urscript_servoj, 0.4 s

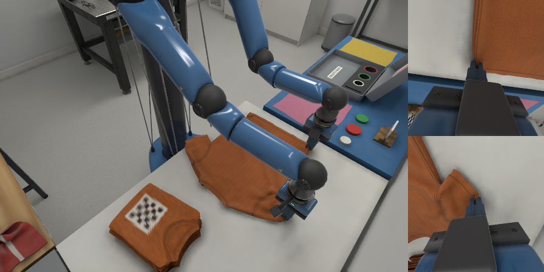R joints -4 45 42 0 -87 -86, 676 -172 15, 0 1 -100, 100 0 0, 3. L joints -11 28 73 0 -102 -79, 593 120 25, 0 0 -100, -100 0 0, 4. Torso joints 659. Base. Camera 720 -577 738, -47 47 -75, 71 70 0
servoj([-0.0718, 0.7796, 0.7390, 0.0053, -1.5152, -1.4996]) # right
rq_move(246) # right
servoj([-0.1851, 0.4908, 1.2828, -0.0013, -1.7755, -1.3841]) # left
rq_move(244) # left
set_torso([0.659])
set_base([0.000, 0.000, 0.0000])

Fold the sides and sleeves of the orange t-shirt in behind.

servoj([-0.0714, 0.7612, 0.7688, 0.0053, -1.5290, -1.4998]) # right
rq_move(241) # right
servoj([-0.1852, 0.4918, 1.2808, -0.0015, -1.7749, -1.3839]) # left
rq_move(240) # left
set_base([0.000, 0.000, -0.0002])
